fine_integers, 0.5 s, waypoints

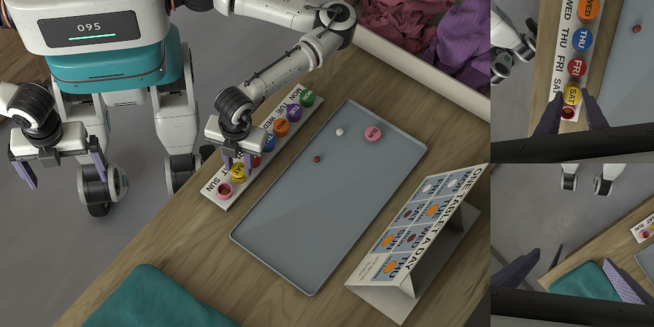R 465 -57 282, 0 0 -100, 0 100 0, 128. L 366 285 69, 0 0 -100, 44 90 0, 37. Base. Camera 1179 257 1562, -48 3 -88, 11 99 -3
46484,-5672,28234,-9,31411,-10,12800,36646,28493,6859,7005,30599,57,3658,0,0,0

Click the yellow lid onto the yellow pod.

46486,-5666,28235,-11,31409,-11,12800,36536,28512,4663,7006,30613,26,2700,14,7,3
